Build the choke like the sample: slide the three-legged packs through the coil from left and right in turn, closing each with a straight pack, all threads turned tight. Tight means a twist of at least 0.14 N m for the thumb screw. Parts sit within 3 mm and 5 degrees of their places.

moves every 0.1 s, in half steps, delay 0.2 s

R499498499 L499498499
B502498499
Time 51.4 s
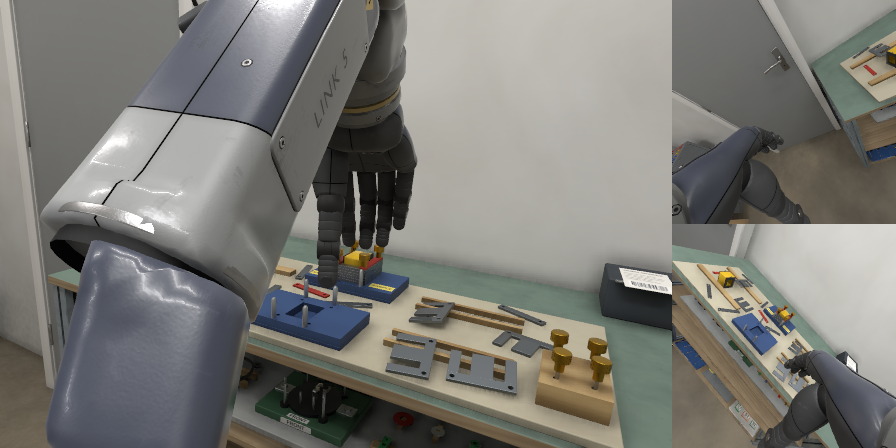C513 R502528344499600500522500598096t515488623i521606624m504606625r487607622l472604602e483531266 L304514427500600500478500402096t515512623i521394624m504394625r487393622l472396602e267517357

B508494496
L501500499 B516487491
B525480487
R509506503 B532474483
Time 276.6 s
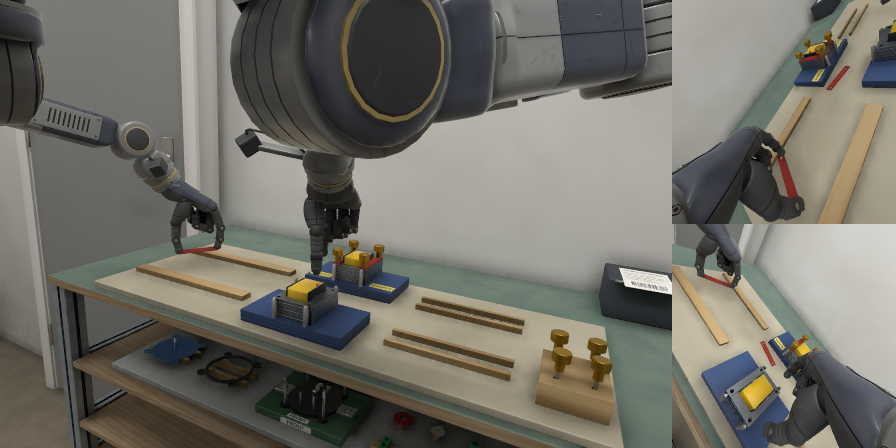C513 R497550407500600499504501600046t515505624i515588625m506544574r490540566l478539559e564479353 L432565466500600499411500454043t516493624i515415626m506455563r490458556l478458551e346492412

R562498463500454500500e522518375 L535496463499558498500
R559500466500456500500e508516396 L533496464500554500500
R557500467500456500500e500512414 L533496464502552499500
R557498466500458500500e499534421 L531496465502552499500
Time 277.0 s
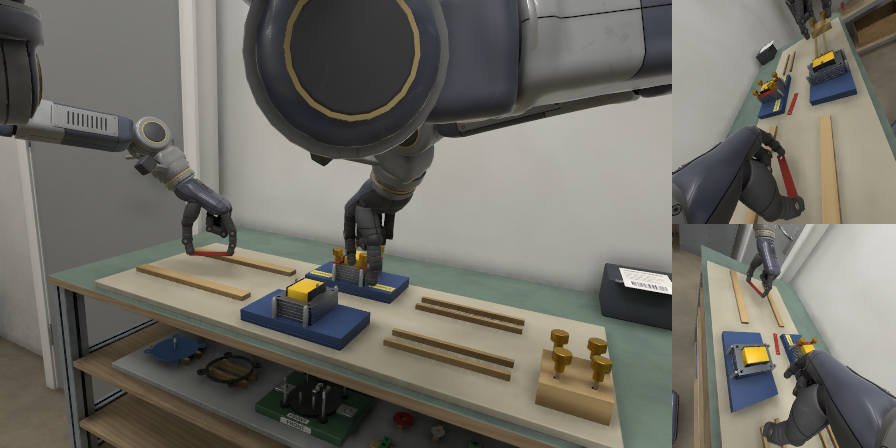C513 R512550399500600499467501595046t515505624i515588625m506544574r490540566l478539559e573479322 L440563457501600499400501499043t516493624i515415626m506455563r490458556l478458551e350500416

R557498466500456500500e498572431 L531496465500552500500
R564500459500450500500 L538496460500560500500
R571500455500444500500 L542494455501568497500
R577498453499440498500 L545492453501572497500e572502546
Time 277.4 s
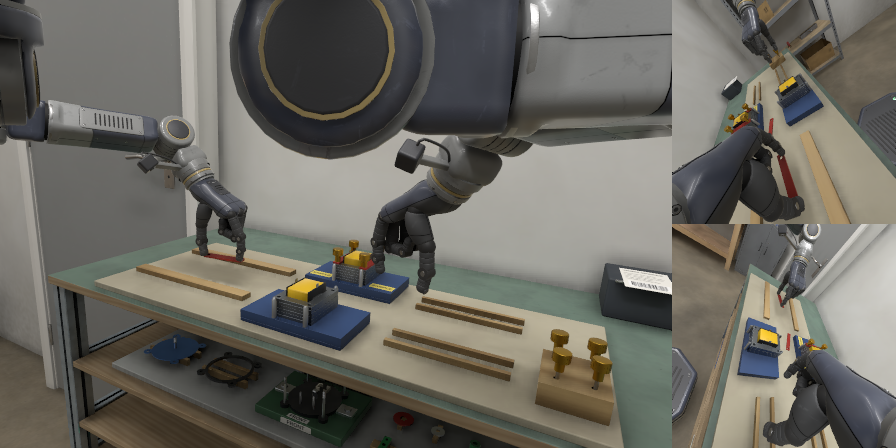C513 R525550392500600500439500579046t515505624i515588625m506544574r490540566l478539559e572487303 L448563449501600499408501539043t516493624i515415626m506455563r490458556l478458551e358503423

R578500450497436499500 L545494452500572500500e582494547
R578500450498436501500 L545494452502574499500e589494544
R580498451499438498500 L546494451501574497500e592494537
R580498451499438498500e508482528 L545494452502574499500e598490532
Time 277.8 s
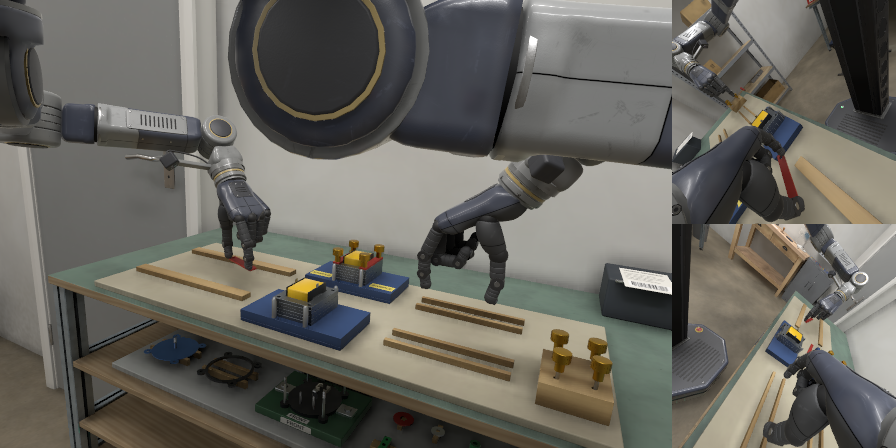C513 R542550381499600500410499544046t515505624i515588625m506544574r490540566l478539559e571497296 L458561439502600499443502582043t516493624i515415626m506455563r490458556l478458551e373504433

R577500453497438499500e511474533 L544494450502574499500e601492524
R569498459498446496500e508480532 L545494452501572497500e601492517
R555498467498456496500e506486528 L543494453501572497500e604492508
R537498476496470497500e505484522 L537494458502562499500e596492501
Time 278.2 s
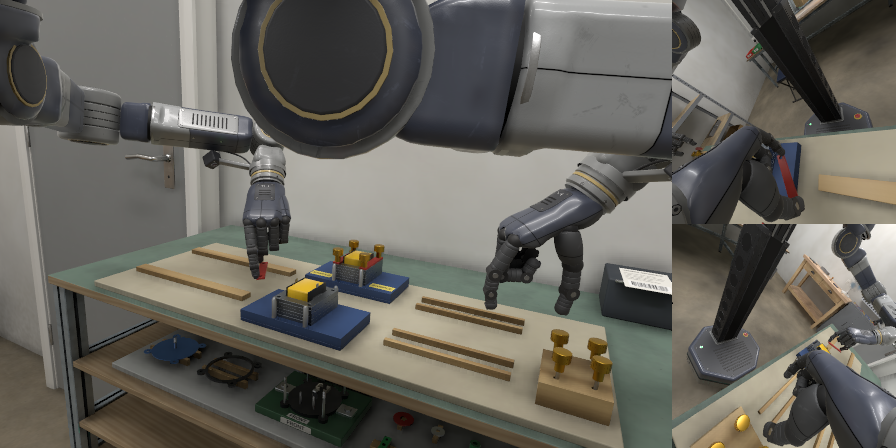C513 R560549371498600501400498500046t515505624i515588625m506544574r490540566l478539559e572495300 L469560428503600498498502600043t516493624i515415626m506455563r490458556l478458551e394502440

R521498484496482497500e505482518 L530496466502550499500e575492497
R508498494499490498500e501488511 L519498476502534499500e552494495
L510498485501520497500
L503498492499510498500
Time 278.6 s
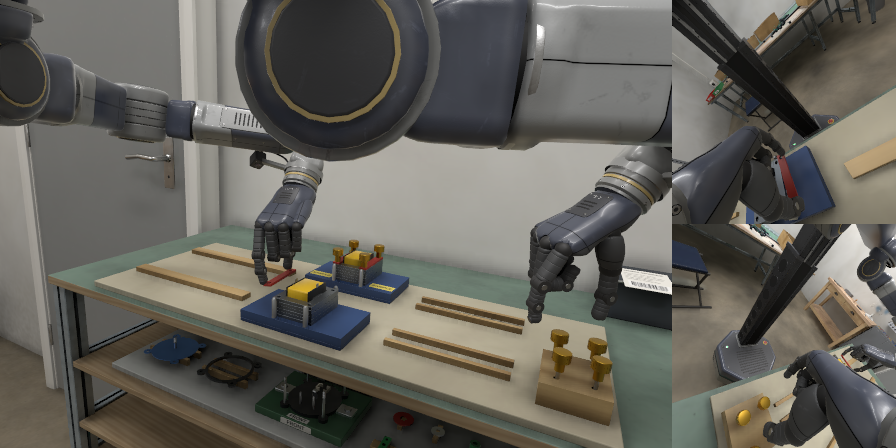C513 R568549366499600500402499480046t515505624i515588625m506544574r490540566l478539559e572492303 L477559419503600498541501591043t516493624i515415626m506455563r490458556l478458551e414500440

hold
hold
hold
hold
L496500500
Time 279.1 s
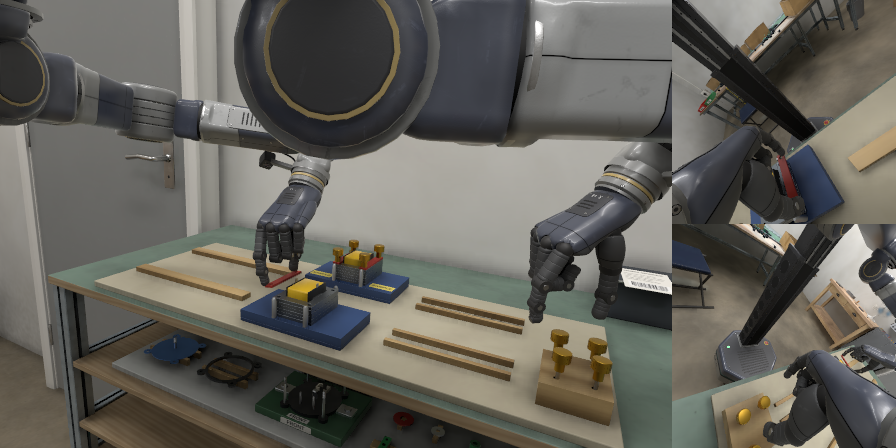C513 R567549366499600500402499479046t515505624i515588625m506544574r490540566l478539559e573492304 L478559418503600498547500588043t516493624i515415626m506455563r490458556l478458551e418500440

R495498498 L494500501
L494500501
R496498500
hold
hold
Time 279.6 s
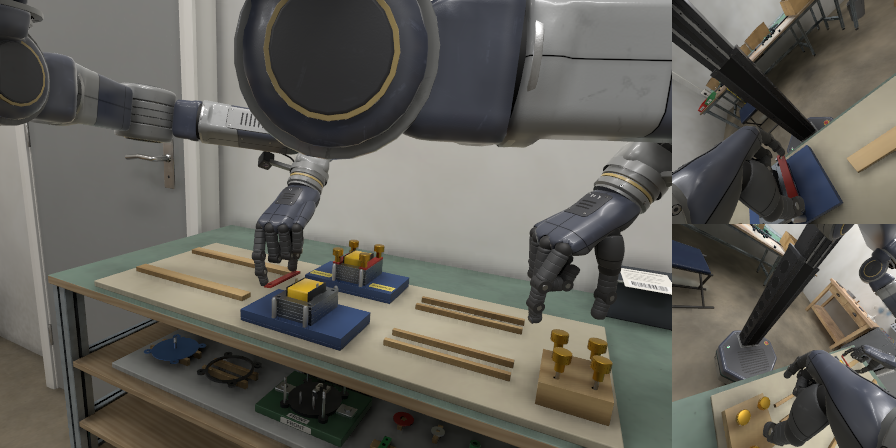C513 R567549366499600500402499479046t515505624i515588625m506544574r490540566l478539559e573492304 L478559418503600498547500588043t516493624i515415626m506455563r490458556l478458551e417500440

L499500498
L501504497502502499500
L504508495
L508510494
L508508494
L508504494
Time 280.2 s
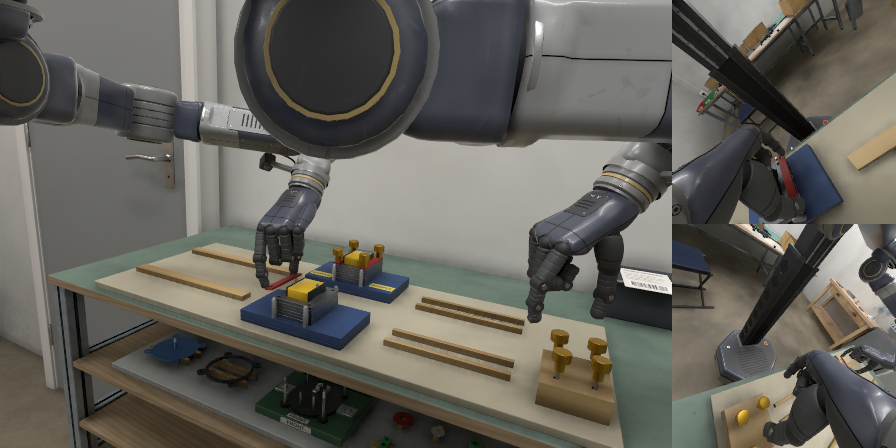C513 R567549366499600500402499479046t515505624i515588625m506544574r490540566l478539559e573492304 L479560418503600498548500588043t516493624i515415626m506455563r490458556l478458551e418501440

L504502495
L501502497500502500500r500499500
Lt500484499i501515499m500500502r500500501l500501501
Lt500494500i500504500m500501506r500501506l501501503
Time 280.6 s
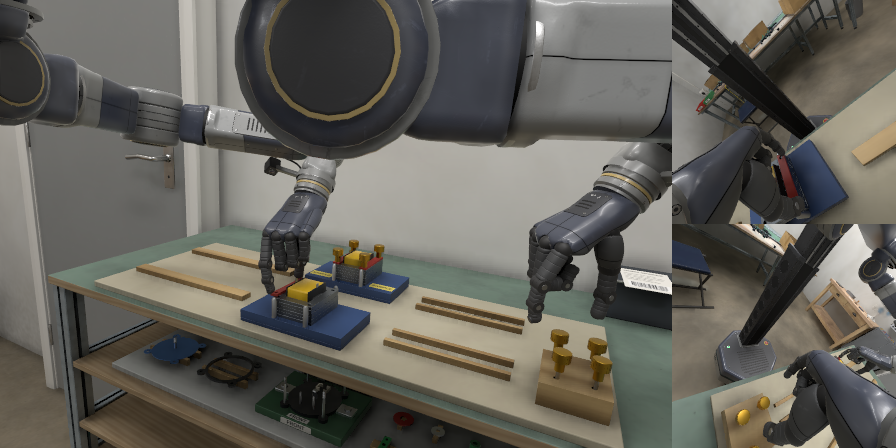C513 R567549366499600500402499479046t515505624i515588625m506544574r490540566l478539559e573492304 L481562417503600498548500588043t516493624i515415626m506455563r490458556l478458551e420502439

Lt500502500i500497500m500503509r500503506l501502507
Lt499503500i499495500m500501509r500501507l500501505
hold
Lr500499503l500500502
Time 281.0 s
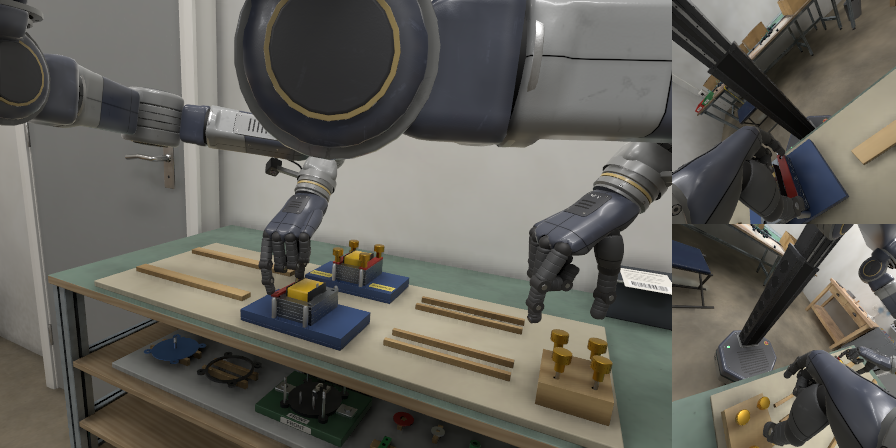C513 R567549366499600500402499479046t515505624i515588625m506544574r490540566l478539559e573492304 L481562417503600498549500587042t516493624i515415626m506457569r490459561l479460554e421502439

Lt500501500r500500502
hold
Lt500501500l500500501
Lt500499500
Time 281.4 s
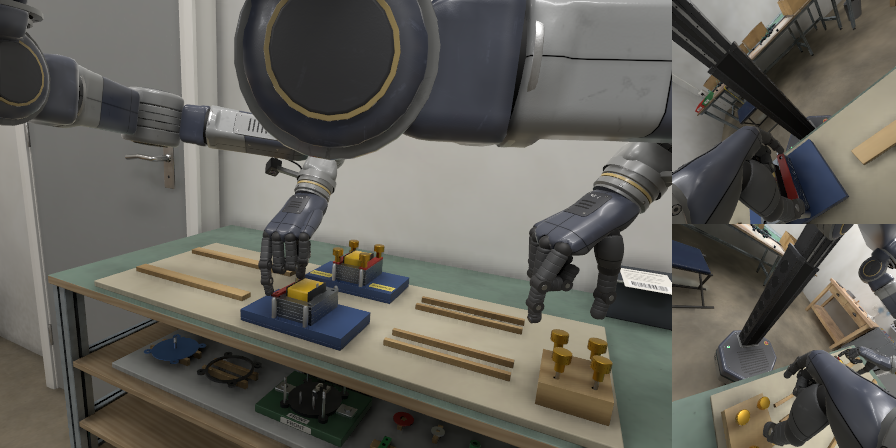C513 R567549366499600500402499479046t515505624i515588625m506544574r490540566l478539559e573492304 L481562417503600498549500587047t515496624i515410626m506457574r490459566l478460558e421502439

L497496499t500494500i501505500m500500499r500500499l501500500
L496496500499500498500t501490500i501509500m500500497r500500497l501500497
L489496506494498489500
L484498508490498481500t500505500i500496500m500500501r500500501l500500502e454508506
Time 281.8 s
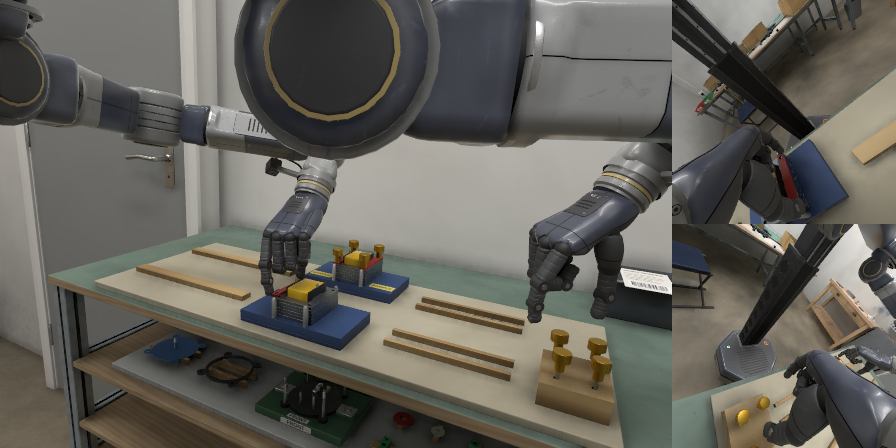C513 R567549366499600500402499479046t515505624i515588625m506544574r490540566l478539559e573492304 L481562417503600498549500587045t515494624i515411626m506457574r490460566l478460559e421502439

L481500508488498477500l500500502
L483500507488498477500t499501500i499501500l500500503
L490502503493500486500t500491500i500510500l500500501
L496504500t500497500i500501500
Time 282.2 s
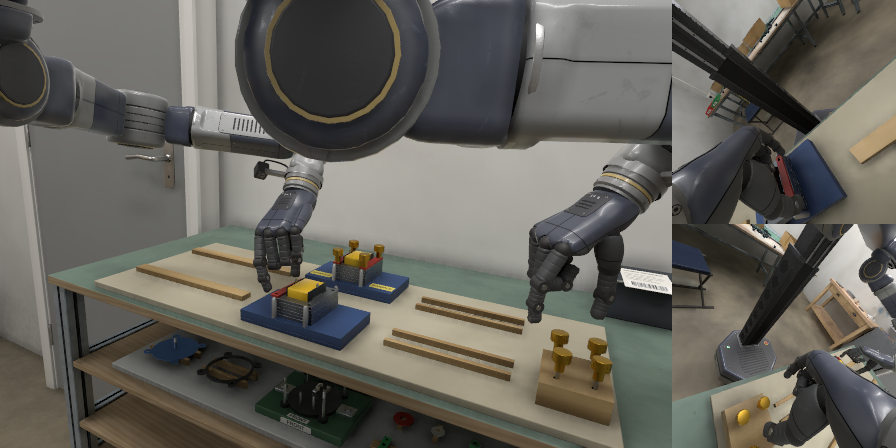C513 R567549367499600500402499479046t515505624i515588625m506544574r490540566l478539559e573492304 L479562418515599492547500588043t515493625i515413626m506457573r490460565l479461559e412504440

R499500498 L499506498500500500500t500497500i500502500
L499506498t500501500i500499500
L501504497
L504500495
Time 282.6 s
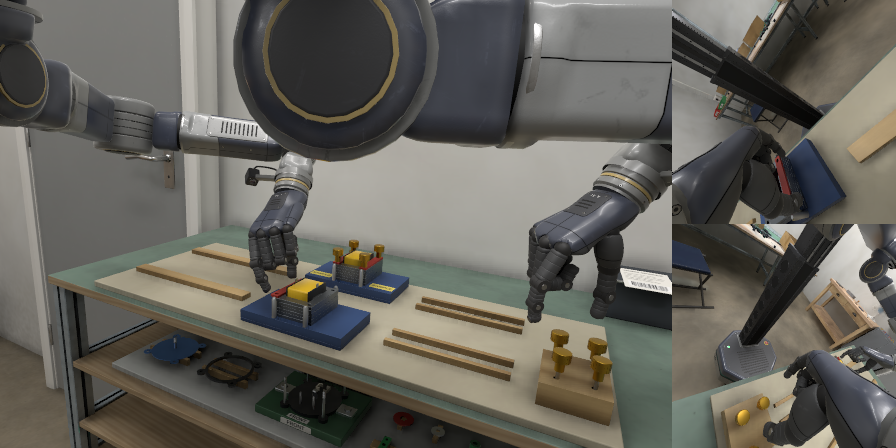C513 R567549366499600500402499479046t515505624i515588625m506544574r490540566l478539559e573492304 L478563419521597489547500588036t515488625i515417626m506457574r490460566l479461560e408506440

L506498494
L506498494
L504500495
hold
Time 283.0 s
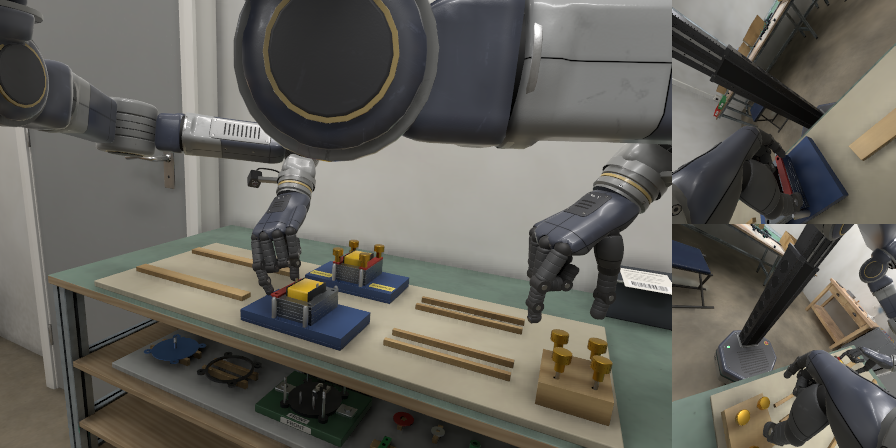C513 R567549366499600500402499479046t515505624i515588625m506544574r490540566l478539559e573492304 L479563418521597489547500588036t515488625i515418626m506457574r490460566l479461560e410506440

L499498498
Lt500505500i500495500
L494496501t499507500i500493500
L490492503501500502500t499507499i500493499
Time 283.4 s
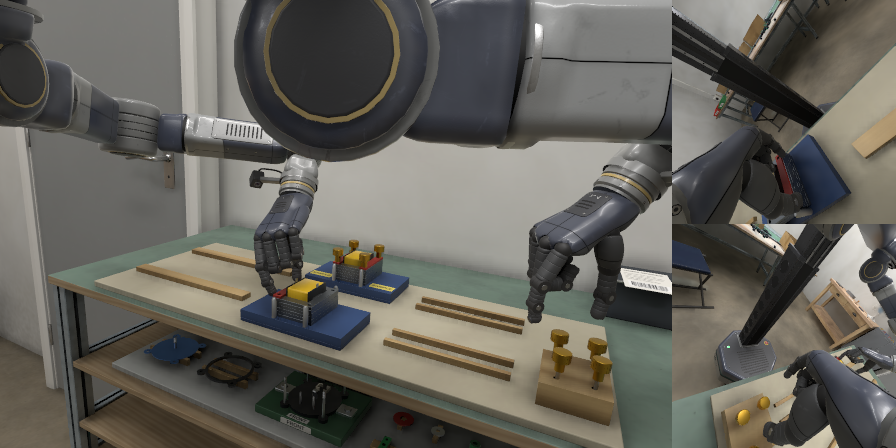C513 R567549366499600500402499479046t515505624i515588625m506544574r490540566l478539559e573492304 L480563417521597489547500588036t516488625i515418626m506457574r490460566l479461560e411507440

L488482504504500507500t500503500i500497500
L490472503507500512500e514468504
L497462499508500516500i500501500
L503454496510500519500t500499500
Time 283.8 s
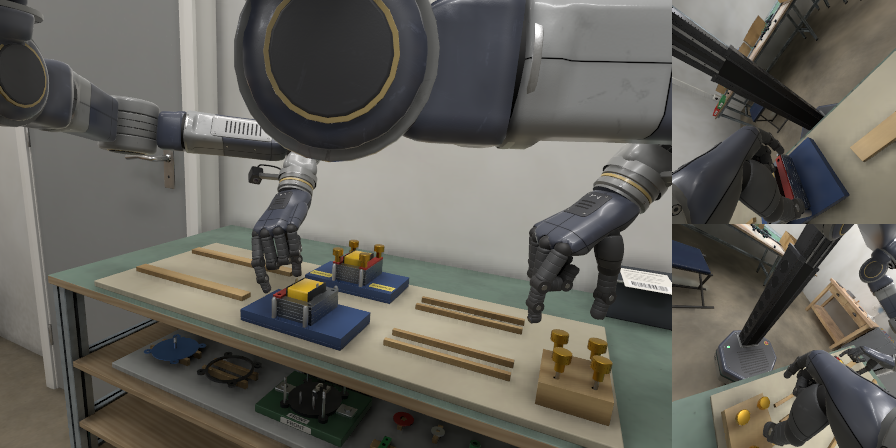C513 R567549366499600500402499479046t515505624i515588625m506544574r490540566l478539559e573492304 L479561418519598490547500588047t515495624i515411625m506457574r490460566l479461560e410505440

L504458495510500519500
L504466495507500514500
L504478495505500509500
L501488497503500505500
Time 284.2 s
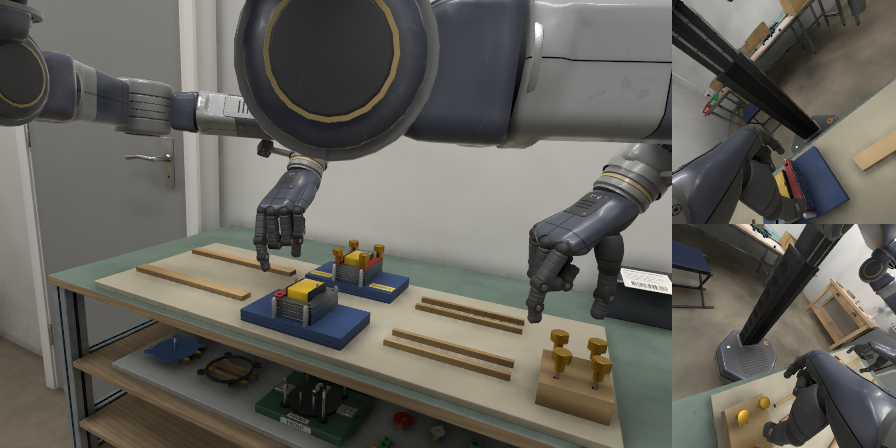C513 R567549366499600500402499479046t515505624i515588625m506544574r490540566l478539559e573492304 L479552418505600497547500588045t515495625i515412625m506457574r490460566l479461560e417497440

L499494498
hold
hold
hold
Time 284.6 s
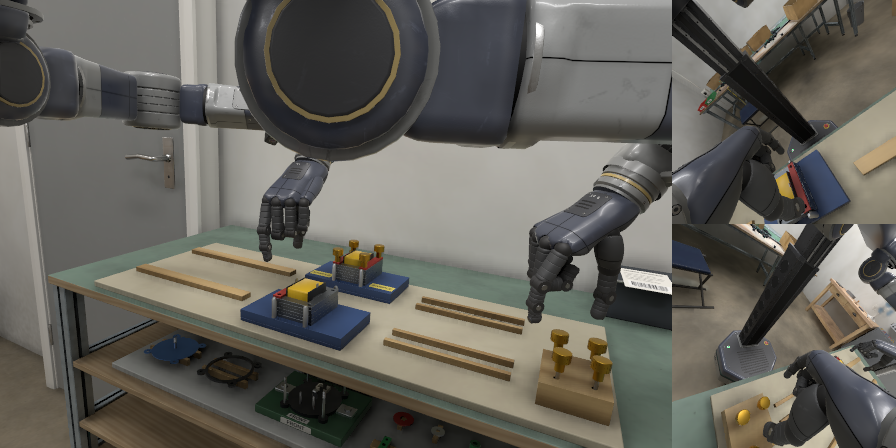C513 R567549366499600500402499479046t515505624i515588625m506544574r490540566l478539559e573492304 L480549418500600500547500588045t515494625i515412625m506457574r490460566l479461560e420495440

L498500501500492500500
L497500504500480500500e486494503
L499500507500464500500
L501502511500448500500
L502504512500428500500
